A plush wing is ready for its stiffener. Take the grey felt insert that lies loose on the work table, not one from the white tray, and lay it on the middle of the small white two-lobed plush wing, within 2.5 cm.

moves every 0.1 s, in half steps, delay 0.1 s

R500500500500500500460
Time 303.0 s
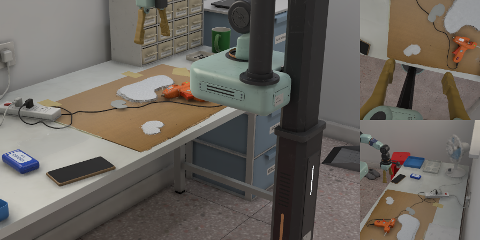C523 R484615667500600500564500577100e521541636

R490506512503502503460
R477518528508508507460
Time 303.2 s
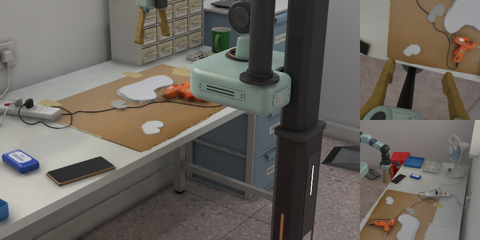C523 R484615667500600500564500577100e521541636

R463530547513512512500
R450538562518516516500
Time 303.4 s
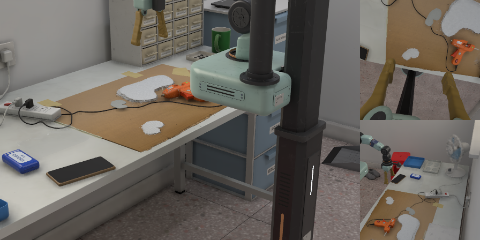C523 R482617670498600502566500575100e520542637

R442542572524518518460
R440544574525518520460
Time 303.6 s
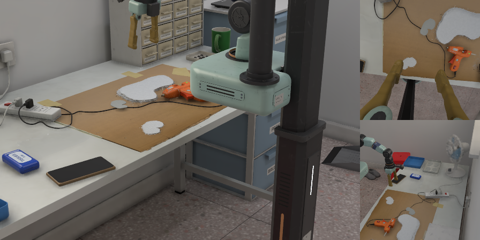C523 R475622678492599510571498570057e517545639

R440544572523518520470
R442542572523518520500
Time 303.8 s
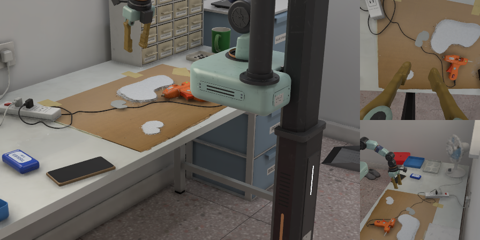C523 R469627685486597519576498565028e514550642

R442542574523518520500
R440542574525518520500
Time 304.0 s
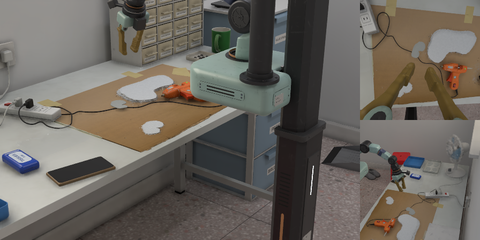C523 R463631693482594528580498560024e511556645

R447538565521516519500
R459528550516514515500
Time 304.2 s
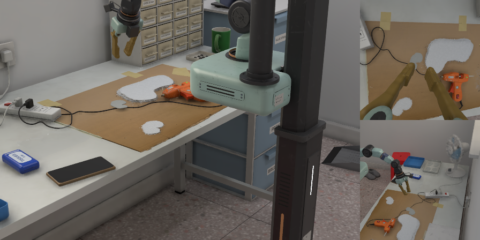C523 R457636700478591536584499554024e508563647

R475516532512508510500
hold
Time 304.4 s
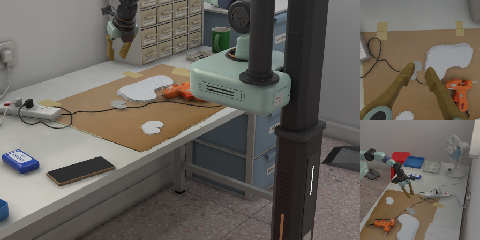C523 R454638704476588540586500551024e506570649

hold
hold
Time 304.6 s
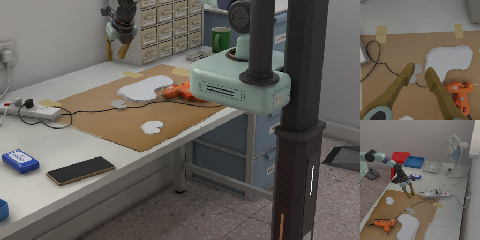C523 R453639706475587543587500550024e505572649

hold
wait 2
R500504500
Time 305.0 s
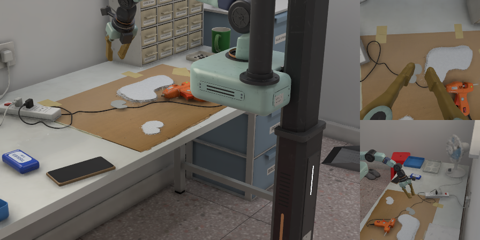C523 R453639706475587543587500550024e505572649

R500514500e500516500
R500528500e500530500
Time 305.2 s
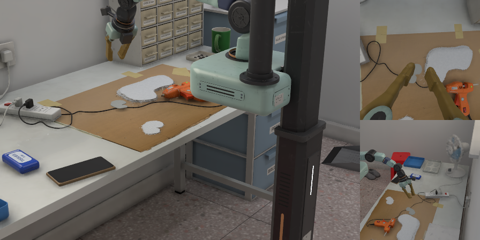C523 R453639706475587543587500550024e505572649

R500540500e500542500
R500550500e500548500
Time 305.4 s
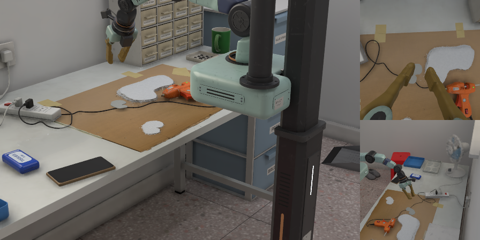C523 R453642706475587543587500550024e505575649

R500560500e498554501
R500552500e498550501
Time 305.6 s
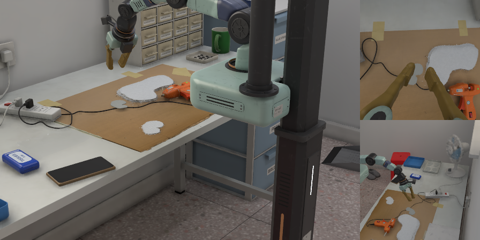C523 R453647705475587543587500550024e505580649

R500544500e500544500
R502544501e500544500
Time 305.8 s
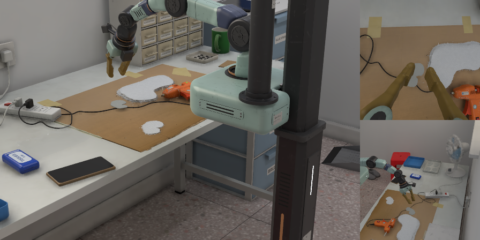C523 R453653706475587543587500550024e505586649

R502544501e500544500
R500544500e500544500
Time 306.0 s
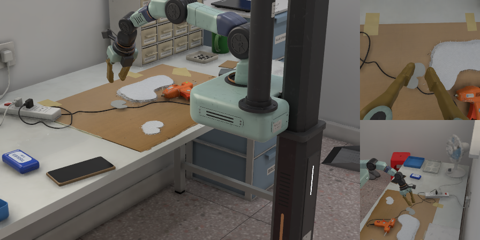C523 R453658706475587543586500550024e505590649

R500542500e500544500
R500544500e500546500
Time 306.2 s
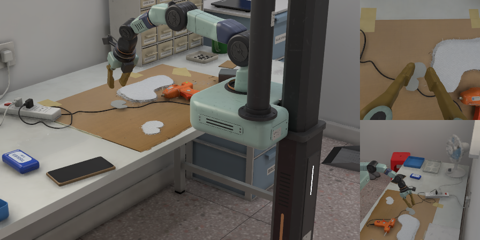C523 R453663706475587543587500550024e505595649

R500544500e500546500
R500536500e501540498
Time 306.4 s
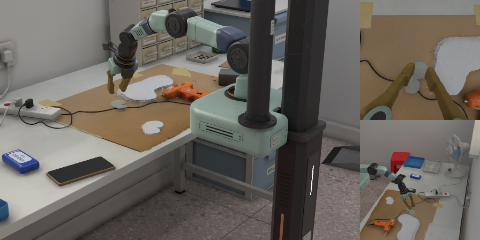C523 R453666706475587543587500550024e505600649

R500524500e501530498
hold
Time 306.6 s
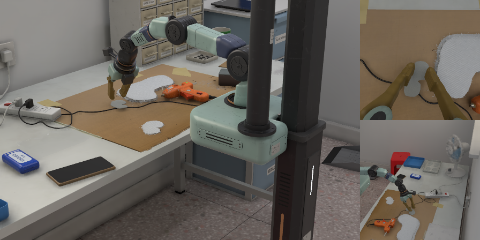C523 R453671706475587543587500550024e505604649

hold
hold
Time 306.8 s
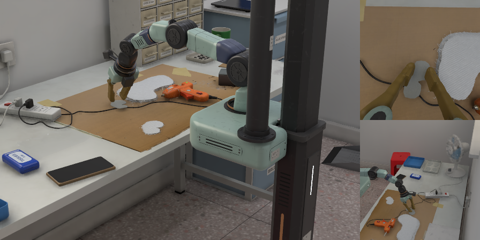C523 R453673706475587543587500550024e505606649

hold
hold
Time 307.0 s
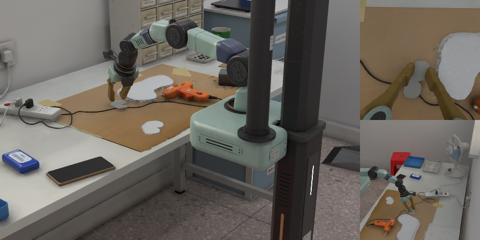C523 R453672706475587543587500550024e505606649

R500502500
R499506502
R499508502
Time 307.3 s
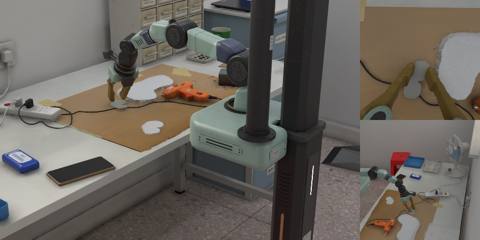C523 R453673706475587543587500550024e505606649

R499510502500502500500
R499512502
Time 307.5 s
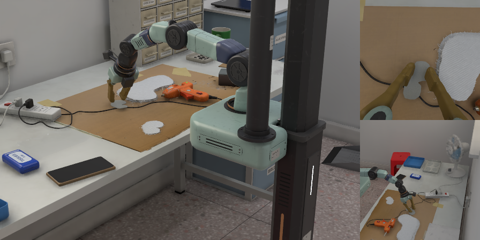C523 R453674706475587543587500550024e505607649

R499512502
R499510502
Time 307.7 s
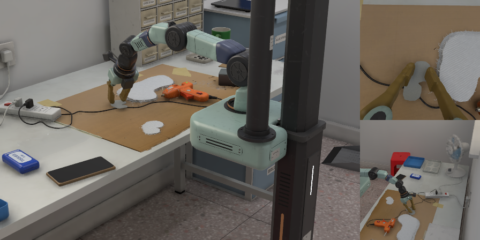C523 R453675706475587543587500549024e505608649

R500510500
R500500500
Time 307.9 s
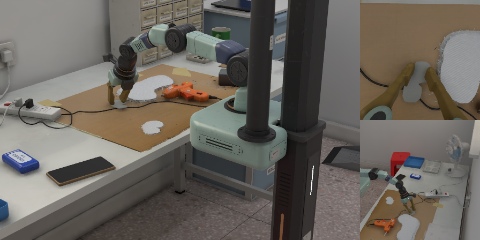C523 R453676706475587543587500549024e505609649

hold
hold
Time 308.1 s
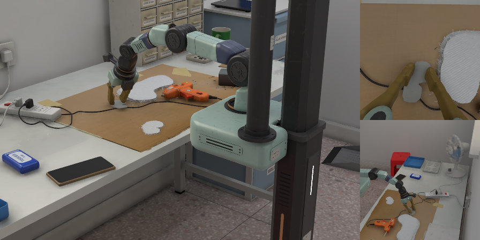C523 R453676706475587544587500549024e505609649

hold
hold
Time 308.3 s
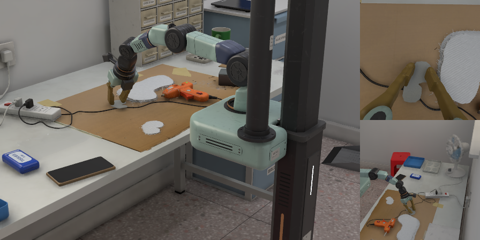C523 R452676706475587543587500549024e505609649

hold
R500502500500500500476
R500504500
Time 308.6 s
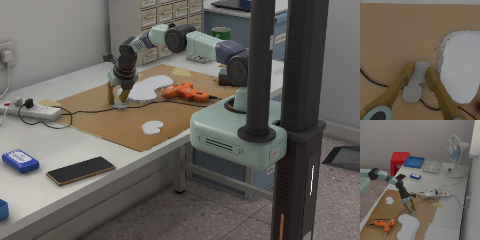C523 R453676706475587543587500549024e505609649

hold
R500506500
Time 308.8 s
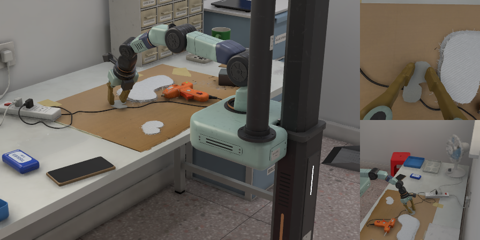C523 R453676706475587544587500549022e504609649

hold
hold
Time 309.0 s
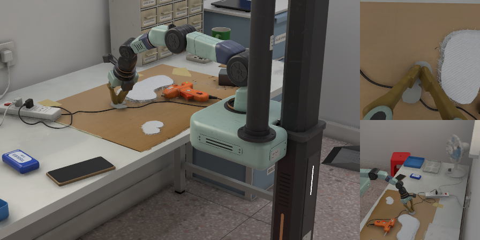C523 R453676706475587543587500549000e504610649

hold
R500500500
R500490500
R500474500
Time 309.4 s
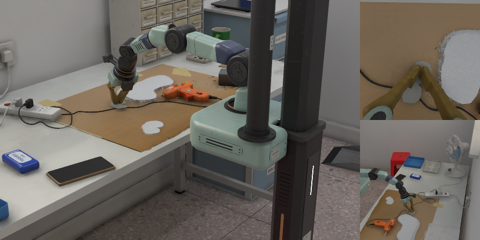C523 R453676706475587543587500549000e504610649

R503458497
R504448493
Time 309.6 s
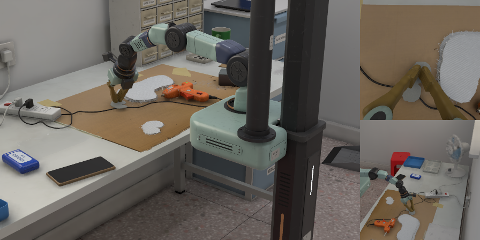C523 R452674706475587543587500549000e505608649

R507450490
R509462486
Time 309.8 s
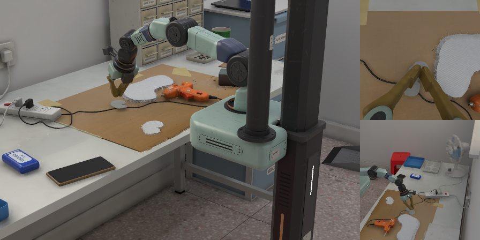C523 R453668705475587543587500549000e505604648

R507480492
hold
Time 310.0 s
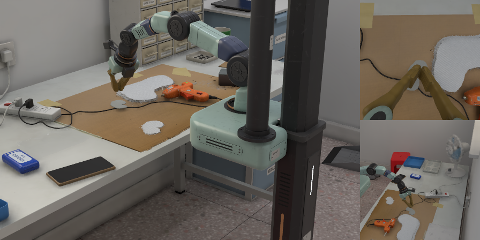C523 R454664704475587543587500550000e507599647

R500500500
hold
